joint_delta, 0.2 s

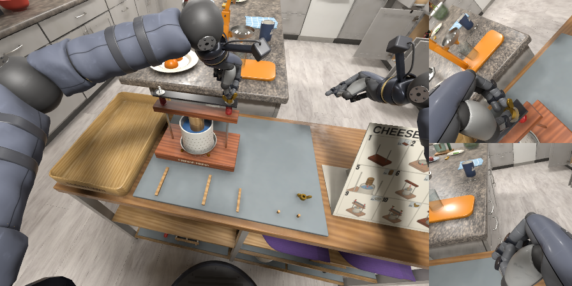R joints 30 49 -5 110 52 -74 68, 598 -321 269, 36 59 -72, 85 -52 0, 0, tips 21 44 80, 17 47 124, 6 43 75, -10 40 66, -22 39 60. L joints 94 22 -79 98 66 -79 53, 557 -21 290, 0 0 -100, -91 42 0, 7, tips 19 -39 121, 23 -62 124, 6 -60 123, -10 -40 59, -21 -41 53. Torso joints 692. Base. Head 2 51. Camera 126 2 598, 63 2 -77, 4 -100 0

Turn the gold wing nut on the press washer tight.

R500499499499499501500500t500500500i500501501m500500500r500500500l500500500 L491515506490537544398493t497497499i500504499m500503500r500499498l500500499 T501 B500500500 E500500
